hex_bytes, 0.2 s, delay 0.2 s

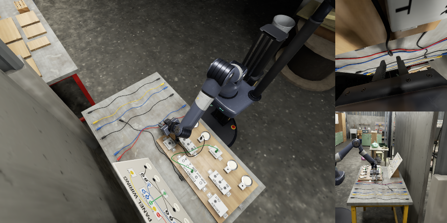R -6 965 467, -48 70 53, -74 -1 -67, 31. Base. Camera 1008, 2 87 50, 100 -3 0

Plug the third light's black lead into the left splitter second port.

83C812879800800800C99800800800
